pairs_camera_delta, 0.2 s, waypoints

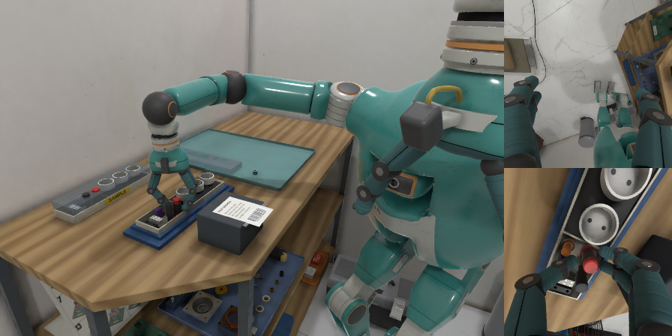R -186 85 782, 4 90 42, 100 -6 2, 29, tips 0 -23 145, 12 22 146, -12 23 147. L 159 64 284, -3 91 42, -53 -37 76, 126, tips 0 75 145, 12 -74 147, -12 -74 147. Base. Camera 462, 3 -91 -42

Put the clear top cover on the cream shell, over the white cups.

R: position x=+0 y=-14 z=-6 grip=+2 thumb thumb_x=+0 thumb_y=-2 thumb_z=+0 index index_x=+0 index_y=+3 index_z=+0 middle middle_x=+0 middle_y=+3 middle_z=+0 | L: position x=+0 y=+0 z=+0 | base forward=+0 left=+0 turn_left=+0.0
